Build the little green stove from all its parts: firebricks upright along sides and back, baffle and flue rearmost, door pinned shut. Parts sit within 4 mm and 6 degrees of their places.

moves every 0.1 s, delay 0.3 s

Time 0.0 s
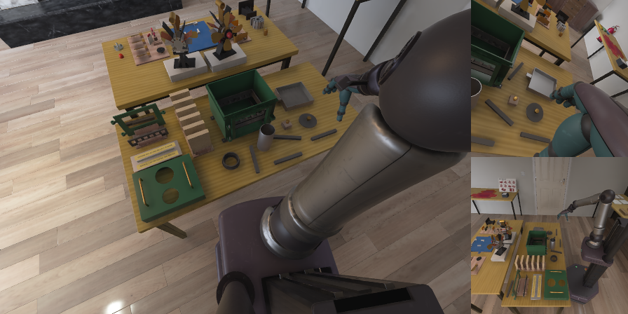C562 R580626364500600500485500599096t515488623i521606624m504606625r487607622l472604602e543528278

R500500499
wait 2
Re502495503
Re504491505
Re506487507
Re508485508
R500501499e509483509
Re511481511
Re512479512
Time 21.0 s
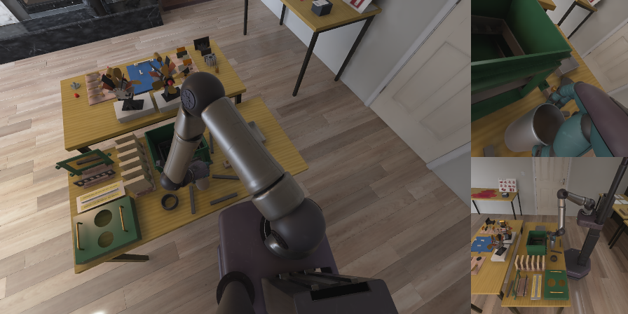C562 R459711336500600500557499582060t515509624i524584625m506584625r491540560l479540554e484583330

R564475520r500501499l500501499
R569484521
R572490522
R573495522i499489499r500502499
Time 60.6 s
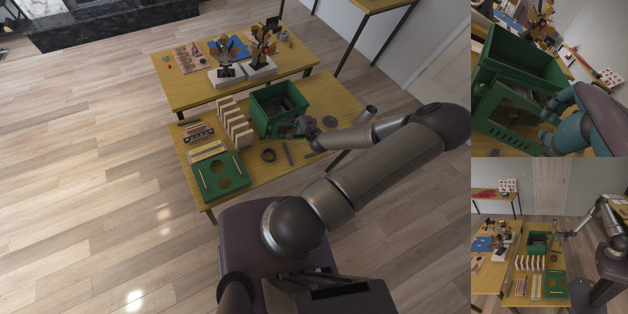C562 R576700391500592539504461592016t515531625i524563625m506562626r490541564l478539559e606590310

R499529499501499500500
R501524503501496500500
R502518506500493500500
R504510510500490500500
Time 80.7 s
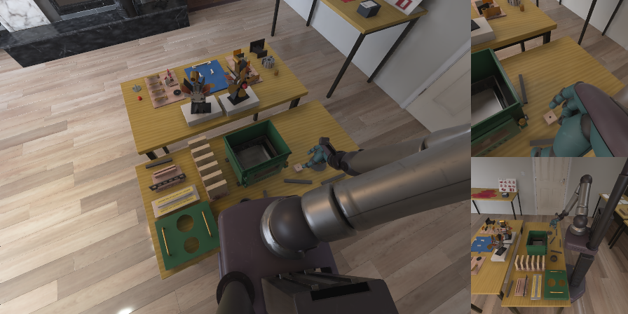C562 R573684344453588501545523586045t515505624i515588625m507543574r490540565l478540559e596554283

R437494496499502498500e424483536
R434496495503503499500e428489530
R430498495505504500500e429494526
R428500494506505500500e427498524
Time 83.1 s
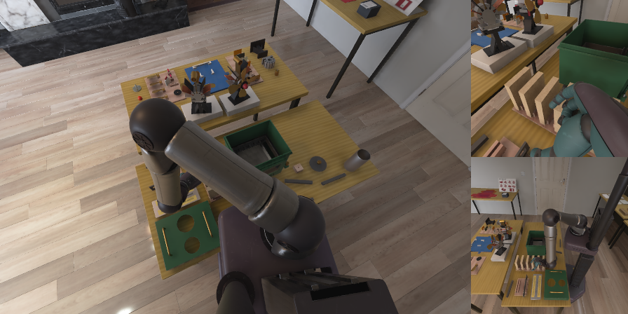C562 R443705335461577550581503559046t516505624i515588625m507543574r490540565l478540559e463583303

R469559496506512503500
R479555499504509503500
R487544505503506502500
R491530509
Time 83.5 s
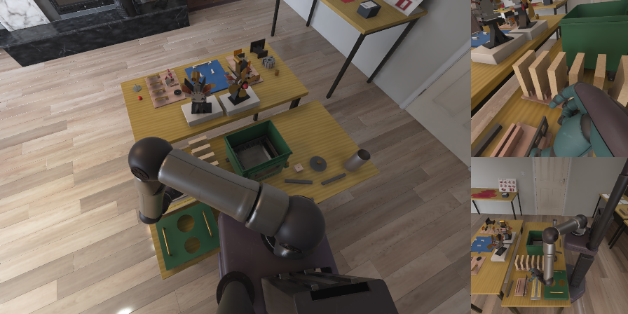C562 R428722334467571562588500547046t516505624i515588625m507543574r490540565l478540559e454608298

R495516508
R498507505
hold
hold
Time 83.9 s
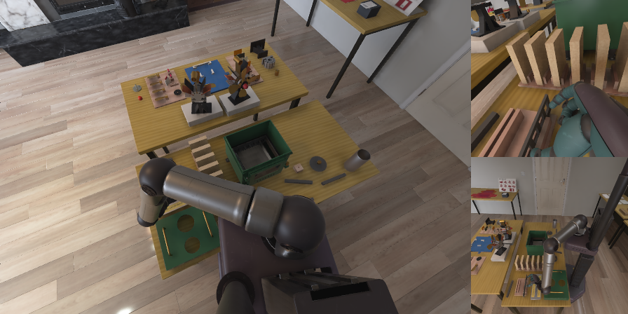C562 R425734335469569566591500542046t516505624i515588625m507543574r490540565l478540559e453621296

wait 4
R502498499
hold
hold
hold
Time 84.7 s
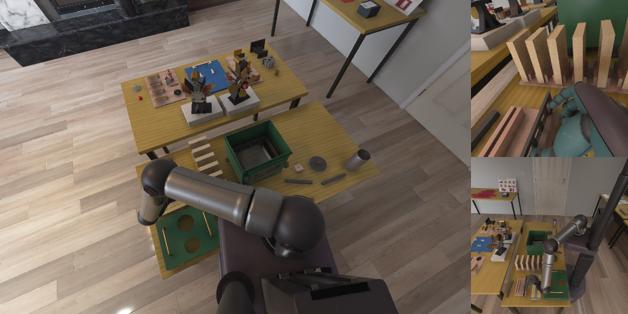C562 R424735336469569566591500542046t516505624i515588625m507543574r490540565l478540559e454623296

R500502503
R498506506500501499500
R497509509
R497509509
R498506506
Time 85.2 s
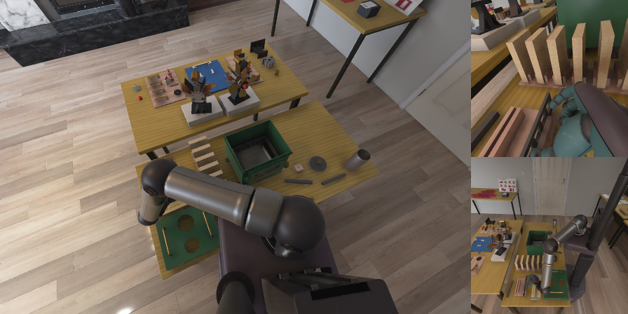C562 R424735336469569566591500542046t516505624i515588625m507543574r490540565l478540559e454623296

hold
hold
R501500500
hold
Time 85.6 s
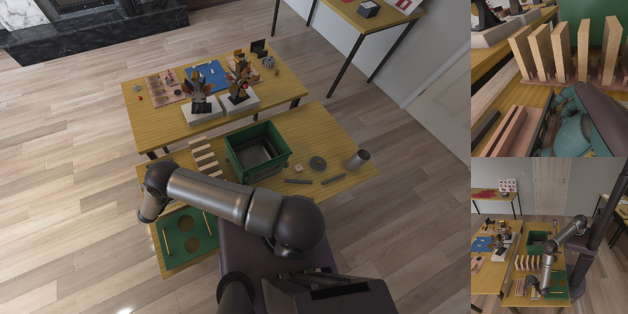C562 R423737339470569566591499542046t515505624i515588625m507543574r490540565l478540559e454627297

Rt499500501
Rt499507501i500495500
Rt499506500
Rt499504500i500495500
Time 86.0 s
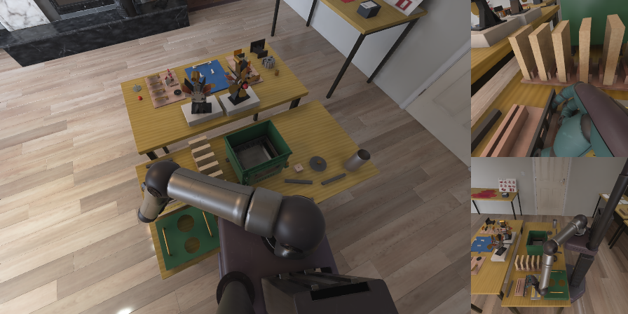C562 R423738339470569566591499542046t516505624i515588625m507543574r490540565l478540559e454627297

Rt500503500i500495500
Rt501515500i501484499m500500498r500500498l501500498
Rt501526497i502474496m500500497r500500497
Rt502530496i503472495m500500497l501500497
Rt502533495i503471495m500500497r500500497
Rm500500497r500500497l500500498
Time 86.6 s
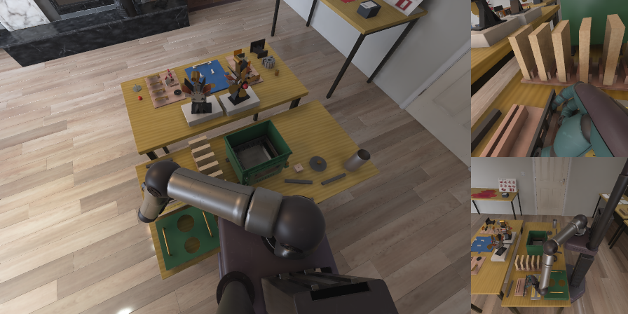C562 R423738339470569566591499542043t515506624i515584625m507543574r490540565l479540559e454627297

Rt502531495m500500497l500500498
R501499500m500500497r500500497l500500498
R501494500e498495496
R501489500m500500497r500501497l500501498e497492497
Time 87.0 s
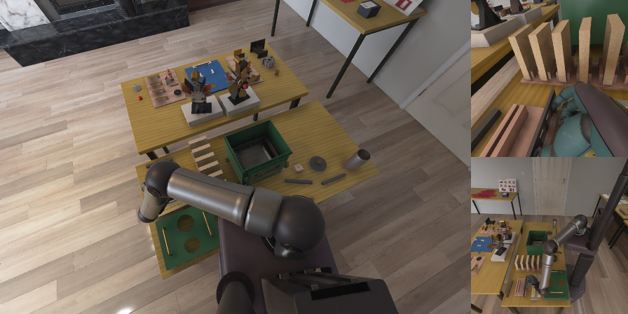C562 R423738339470569566591500542041t515507625i515583625m507544569r491540561l479540555e454627297

R501484500
R501482499t503531495i503470494m500500497l500501498
R501480499m500501498r499501499
R501480499
R502474499500496501500
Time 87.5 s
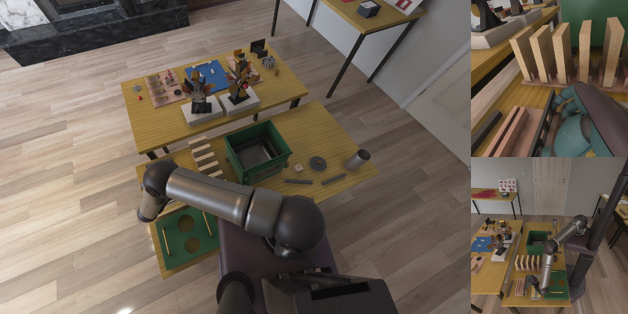C562 R423736339470569566591499542041t514508624i515584625m507544565r491541557l479541553e454625296

R505467500500490501500t504531495m500501499r500502499l500501499
R512457502500479502500
R521449504499470503500
R531448506498463504500
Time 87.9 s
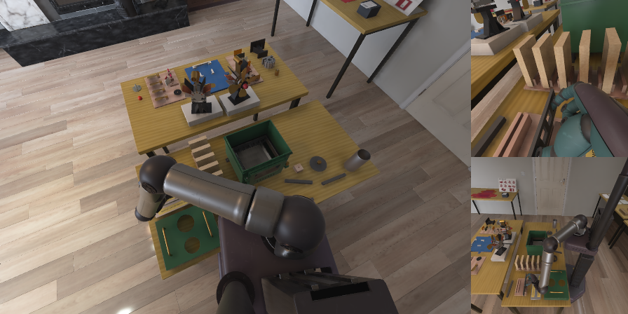C562 R423730339470569566591499542041t514508624i516584625m507544563r490541557l478541552e454619297

R539450506496459504500t506531495
R545457506495458503500
R548462506494458503500
R548468505494459502500
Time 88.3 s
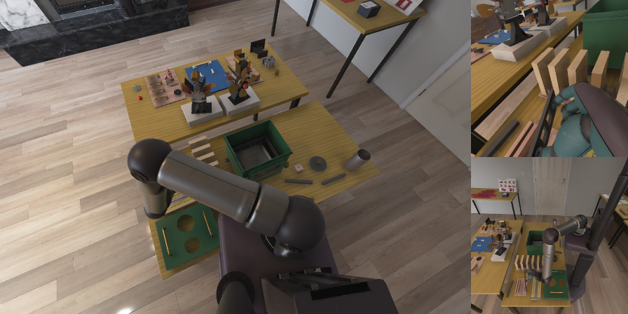C562 R427716340451568555576502565042t514508624i516584625m507545562r490543556l478542551e456598298

R547471505494460502500
R546473505494460502500
R546474505494460502500
R547475505494459501500
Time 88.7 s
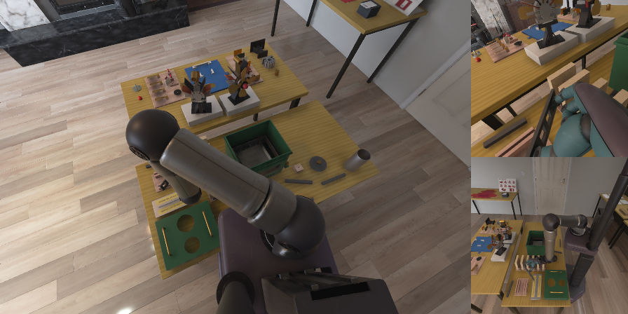C562 R439703343431568525540507591042t516508624i516584625m507545562r490543556l478542551e464581304

R548476506495459501500e560479542
R550477507497458501500e556482534
R553478508498457500500e550487528
R556478508498456500500e543492523
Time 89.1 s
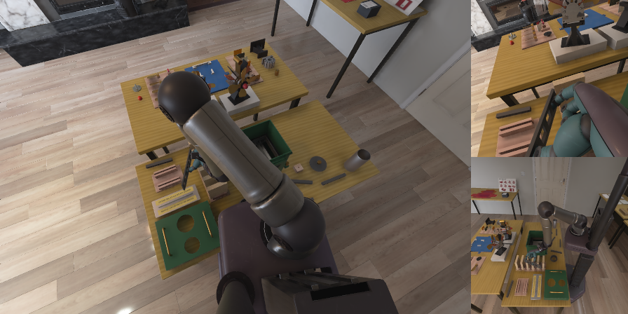C562 R452695343427567490499514599042t516508624i516584625m507545562r490543556l478542551e479573319

R559479509499455500500e535498520
R560481509500455500500
R562483508501454500500
R563484508502455501500
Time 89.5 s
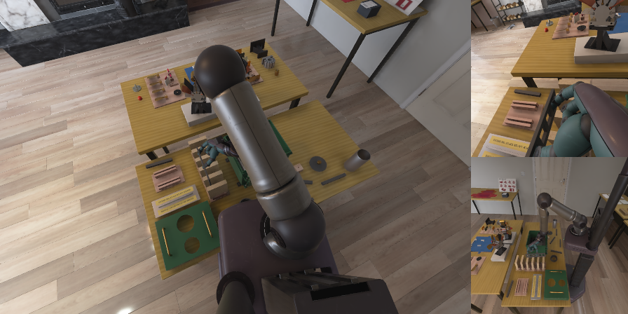C562 R468688345438566458457516589042t516508624i516584625m507545562r490543556l478542551e495568329

R564486508502455503500
R563488507502455505500
R563491507502455506500
R561495506502455507500
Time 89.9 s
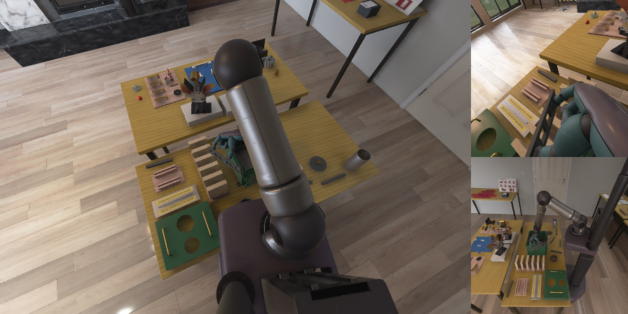C562 R487683346465567435421516559042t516508624i516584625m507545562r490543556l478542551e503569334

R558499506501456508500
R552505504500456508500
R543513503499457507500
R532521501499462506500
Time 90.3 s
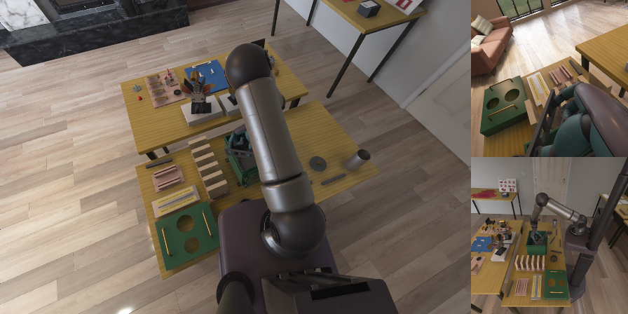C562 R510680349498568427401509510042t516508624i516584625m507545562r490543556l478542551e509578342

R519530499499473504500
R510537496499484502500
R506542493
R505543492
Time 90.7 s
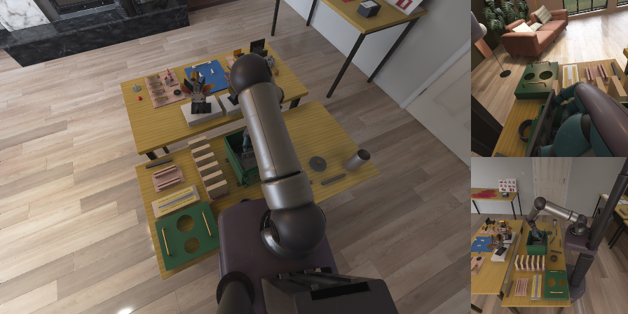C562 R523683350522568430404502471042t516508624i516584625m507545562r490543556l478542551e509585345

R505539491
R504531493
R502519495
hold
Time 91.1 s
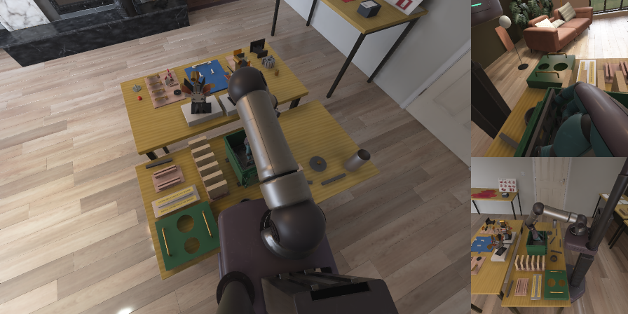C562 R526696349531568433409500458042t516508624i516584625m507545562r490543556l478542551e508596348

hold
hold
hold
R501501498501500499500
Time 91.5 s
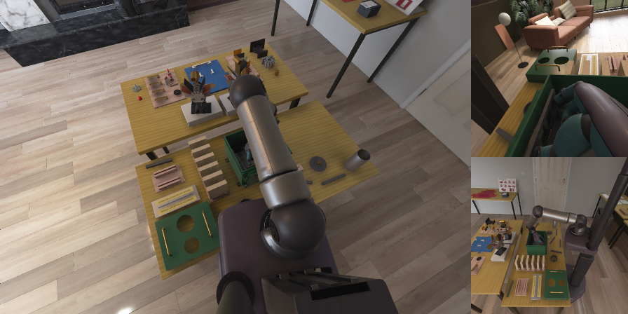C562 R527704347531568433409500458042t516508624i516584625m507545562r490543556l478542551e509602349

R501503497
R500505497
R500507498
R500508499500500499500
R501509499
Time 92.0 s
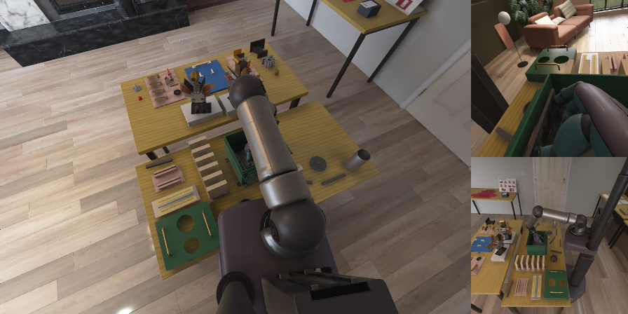C562 R527704347531568434409500458042t516508624i516584625m507545562r490543556l478542551e509602349

R501509499
R501508499
hold
hold
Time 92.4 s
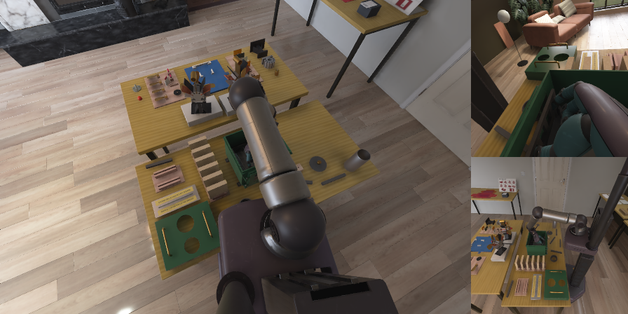C562 R527707347532568434409501458042t516508624i516584625m507545562r490543556l478542551e508604349

R500500500
hold
hold
hold
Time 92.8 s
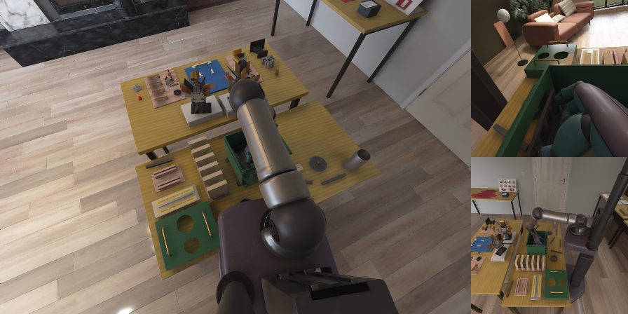C562 R527709346532568434409501458042t516508624i516584625m507545562r490543556l478542551e509606350

R501504499
R501509499
R501514499
R501516499
R501516499501500500500
R501514499
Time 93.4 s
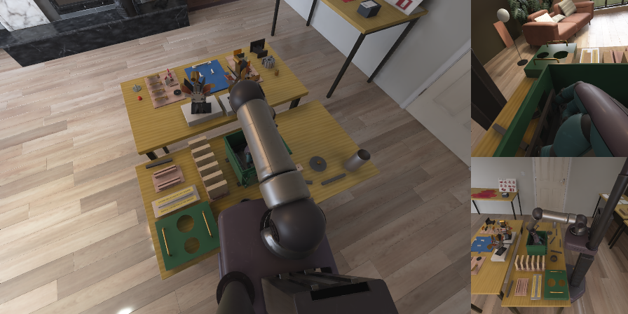C562 R527710347532568434409501458042t516508624i516584625m507545562r490543556l478542551e509607350

R501510499
R501505499
hold
hold
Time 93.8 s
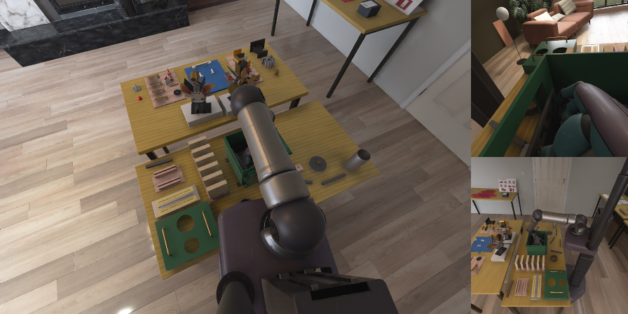C562 R527715347532568434409501458042t516508624i516584625m507545562r490543556l478542551e509611350

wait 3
R501500499
hold
hold
R500500500500500500500t501516499i500485499
R500499500t500501500i499500500
Rt500498500i500502500
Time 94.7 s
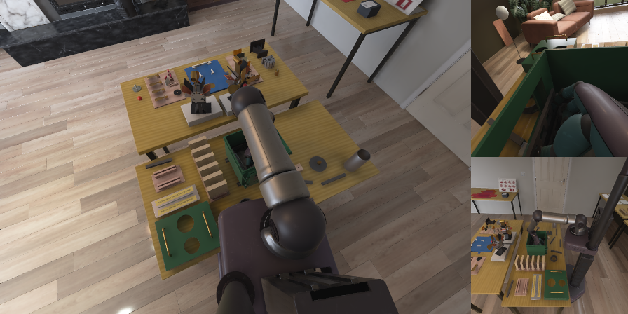C562 R527717346531568434409501458042t516508624i516584625m507545562r490543556l478542551e510613351

R500499500t500496500i500504500
R499496502
R498493505
R497489508
R496486510
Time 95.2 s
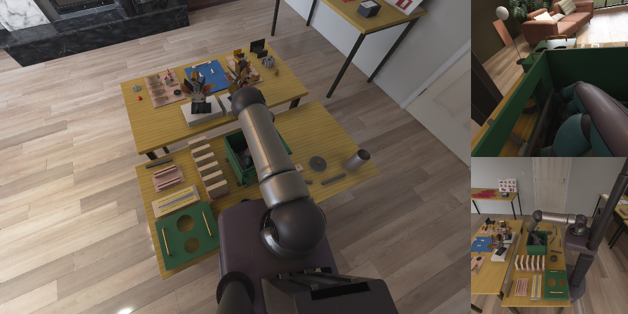C562 R527717347531568434409501458046t516505624i516586625m507545562r490543556l478542551e510613351

R496480511
R496475510m500499502r500499501l500499501e501483499
R496473508t500501500m500499505r500499502
R497475506m500499506r500498506l501498505
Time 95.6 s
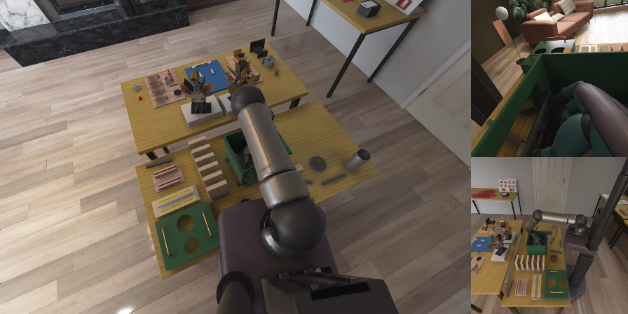C562 R526714349531568434409501458049t516503624i516588625m507545562r490543556l478542551e509610350

R498483504t499502500m500500506r500499504l501499503
Rm500500506l501499506
Ri499500500m500499505r500498503
Rr500498503l500499504
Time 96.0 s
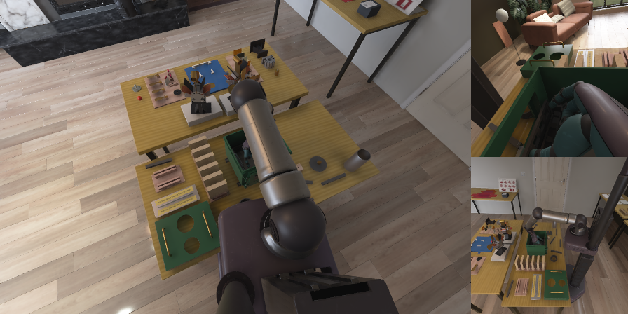C562 R524707352531568434409501458048t516503624i516588625m507544567r490542558l478541553e509606350

R501499499r500499503l500500502
Rr500500502l500500501
Rm500500501
Rt500498500i501503500m499500505
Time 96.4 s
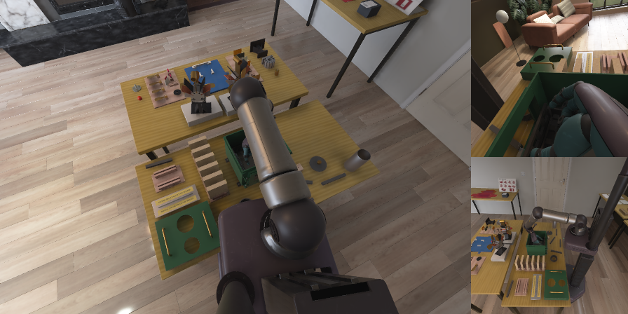C562 R524705353531568434409501458046t515505624i515588625m507543573r490539564l478539559e509604350

Rt500493500i504509500m498505522
Rt500487500i506514500m498527543
Rt500486499i506513499m500552544r500501501
Rt500490498i505507499m501552527
Ri503503499m501538507
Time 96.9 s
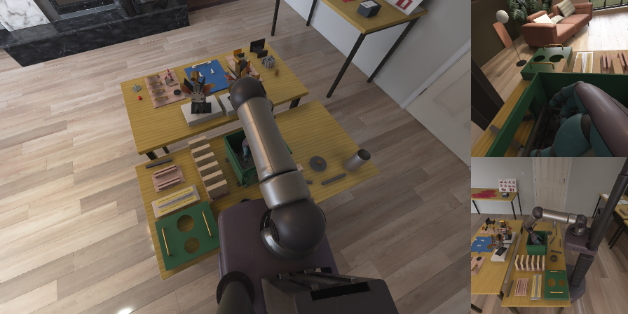C562 R524704353531568434409501458061t515497625i519598626m505548599r490539565l478539559e509604350

Rm501518500
hold
hold
hold
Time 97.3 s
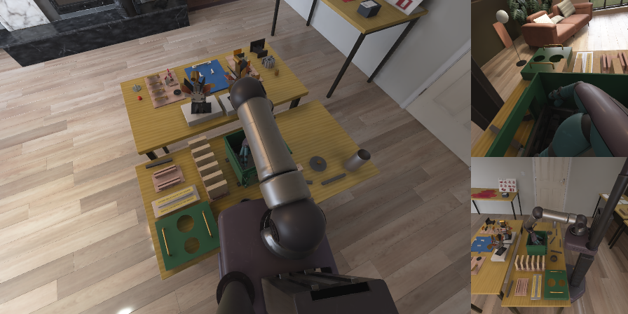C562 R524704353531568434409501458096t515488623i523604625m506604625r490540566l479539559e509604350

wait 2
R501488499t500515502i500491501m500490500
R501475499t500517502i500489501m500488500
R500458499501502501500t500515501i500491500m500489500
R496447499502505501500t500510500m500488500
R482449501506513502500t500511500i501495499m500488500
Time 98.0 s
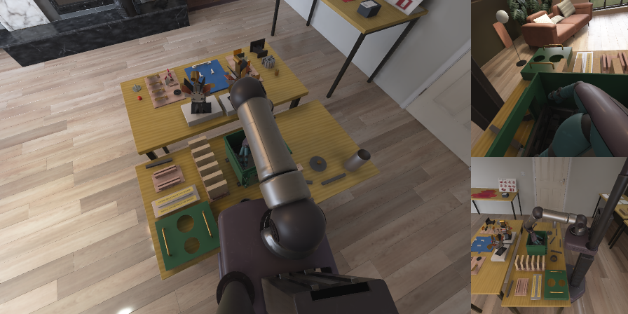C562 R524704353531568434409501458096t515491624i523601626m506604626r490540566l479539559e509604350

R466458503510521502500t500513500i500491500m500488500
R449474505513527502500t500511500i500491500m500488500
R437487506514529501500t500509500i500490500m500488500
R431499506514529500500t500509500i500490500m500488500
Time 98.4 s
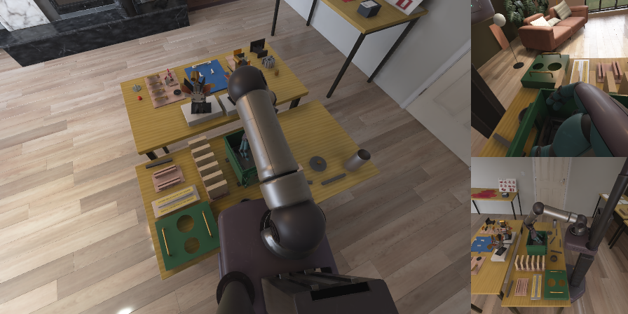C562 R522690353528570434407501462065t515509625i523591626m506587626r490540566l479539559e508591346

R428505506513528499500t500509500i500488500m500489500e481473478
R428510506513526498500t500504500i500487500m500494500e479478478
R428513506513525497500t500504499i500493499m500496499
R428516506513525496500t500504499m500497499
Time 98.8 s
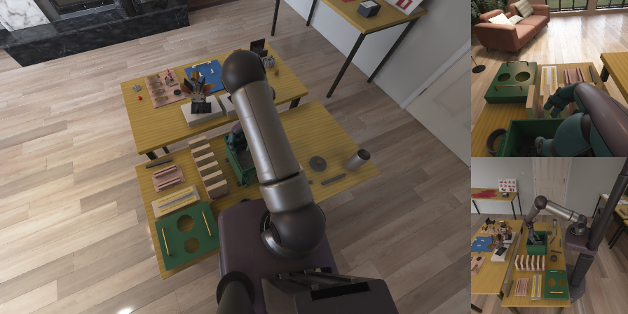C562 R504685355508579440400503491038t515522625i524578626m506572626r490540566l479539559e504578340

R428518505513525495500t501511497i500496498m500494498r500500498l500500498
R428520505512524495500t500502500i500497500m500499500r499500500l501500500
R429521505512523494500t501507498i499494499m500497499r500500498l500500498
R429523505512523494500t500495501i500501501m500503501r500500501l500500501
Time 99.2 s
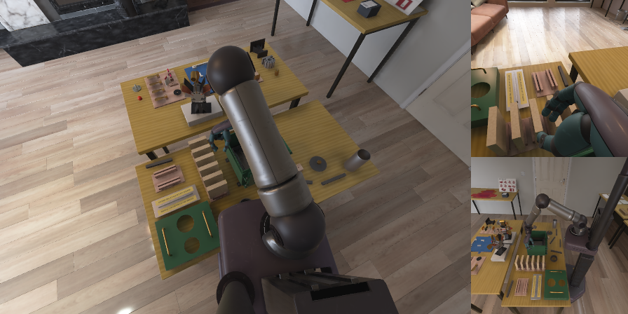C562 R481689357496587451402506519022t515529624i524566625m506565625r490540566l479539559e497572333

R429524505512523493500
R430526504512523493500
R430528504512522492500
R430530505511522492500e455527470
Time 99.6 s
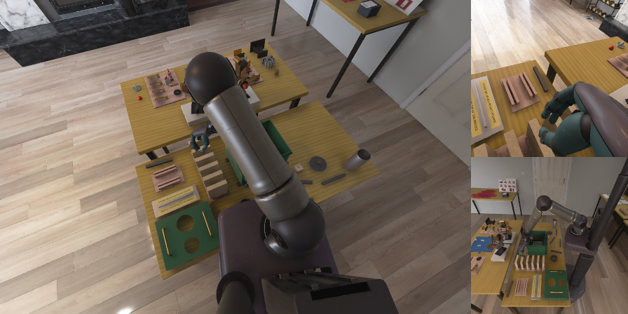C562 R458696360490593464410507544012t516535623i523562625m506562624r490540564l478539558e488571326

R430532505511522491500
R431534504510523491500
R431536503510523491500
R433538504510522491500
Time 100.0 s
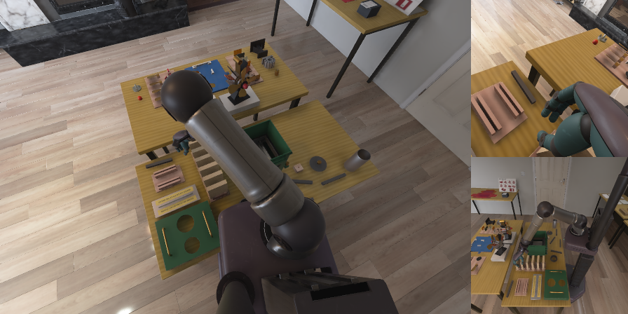C562 R436704362491597478424508565020t515529624i524565625m506565625r490540566l478539559e476575318

R436542504510522493500
R443546504509521495500
R452550503508519498500e481578486
R467546501506514499500
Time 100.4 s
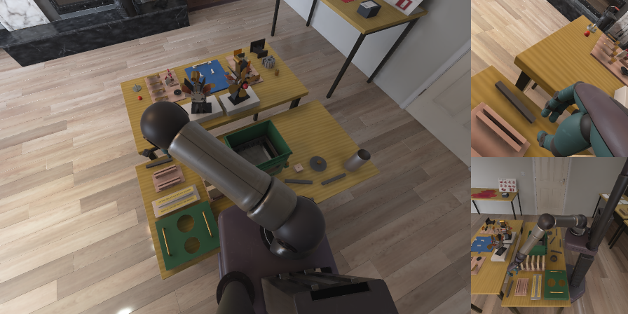C562 R415715364497599489443507582021t515529624i524565625m506565625r490540566l478539559e464588310

R481539501504510499500
R492524501
R496513502m501504501
Rm501505501
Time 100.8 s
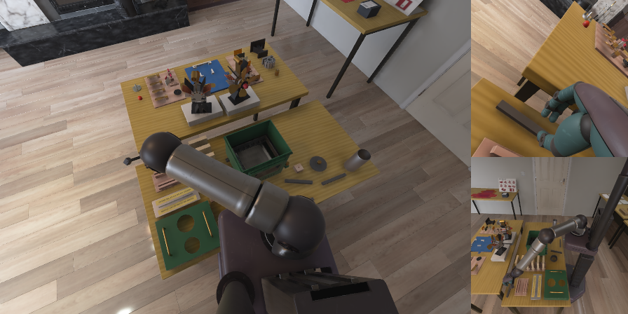C562 R399731365500600498463502593019t515529624i524565625m506562625r490540566l478539559e457614306

Rm501506501
R500500502500499500500
Rm500508502
hold
